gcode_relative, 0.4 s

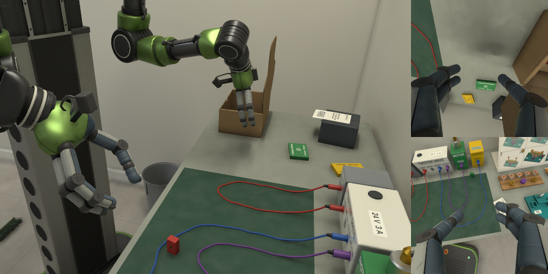R 462 -238 212, 68 18 -71, 26 -97 1, 56, tips 0 -37 145, 12 36 147, -12 36 147. L 381 308 120, 26 4 -97, -42 90 -7, 67, tips 0 42 145, 12 -42 147, -12 -42 147. Base. Camera 800 -490 504, -52 72 -45, 81 59 2

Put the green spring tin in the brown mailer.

T1 G91 G1 X0.3 Y-0.4 Z-0.2 A0.0 B0.0 C0.0 S57.1
T2 G91 G1 X77.4 Y30.5 Z-22.8 A1.1 B5.3 C2.3 S67.6
